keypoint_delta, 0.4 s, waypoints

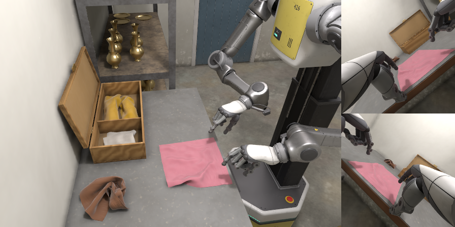R 201 687 763, -43 88 -20, -79 -47 -38, 52, tips 11 4 134, 17 98 136, 7 47 80, -11 43 72. L 228 684 567, -48 88 2, 88 48 -5, 51, tips 11 -5 134, 16 -96 135, 7 -47 81, -11 -43 72. Base. Camera 742, 0 61 79, 100 0 0

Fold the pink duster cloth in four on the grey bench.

R508537504477491489491487496t500504500i500497499m500500499r500500500 L510536504472491498489487493t501496500i500502500m500500500r500500499 B501500500
